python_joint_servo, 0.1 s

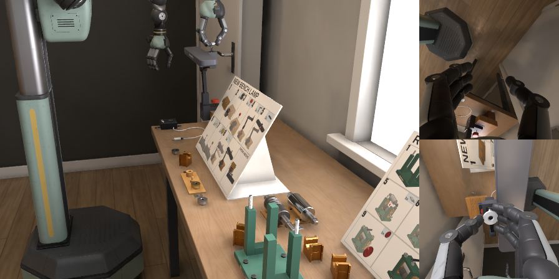R joints 128 35 -127 94 -75 29 -38, 567 -260 376, 0 0 -100, -100 -1 0, 23, tips 0 -18 143, 23 15 145, 0 22 147, -23 15 145. L joints 104 48 -116 123 -73 0 13, 432 230 209, 0 1 -100, 86 51 0, 61, tips 0 40 145, 23 -38 146, 0 -38 146, -23 -38 146. Torso joints 804. Base. Camera 199 -1752 557, 22 91 -35, 97 -23 0
right.servo_j([2.233, 0.612, -2.218, 1.637, -1.303, 0.512, -0.658])
right.gripper.move(0.023)
right.move_thumb(0.000, -0.018, 0.143)
right.move_index(0.023, 0.015, 0.145)
right.move_middle(0.000, 0.022, 0.147)
right.move_ring(-0.023, 0.015, 0.145)
left.servo_j([1.816, 0.831, -2.018, 2.142, -1.270, -0.006, 0.234])
left.gripper.move(0.061)
left.move_thumb(0.000, 0.040, 0.145)
left.move_index(0.023, -0.038, 0.146)
left.move_middle(0.000, -0.038, 0.146)
left.move_ring(-0.023, -0.038, 0.146)
torso.move(0.804)
base.move(0.000, 0.000, 0.000)

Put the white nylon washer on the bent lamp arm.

right.servo_j([2.219, 0.616, -2.219, 1.639, -1.294, 0.498, -0.655])
right.gripper.move(0.008)
right.move_thumb(0.000, -0.013, 0.142)
right.move_index(0.023, 0.014, 0.145)
right.move_middle(0.000, 0.013, 0.145)
left.gripper.move(0.062)
left.move_index(0.023, -0.039, 0.146)
left.move_middle(0.000, -0.039, 0.146)
left.move_ring(-0.023, -0.039, 0.146)
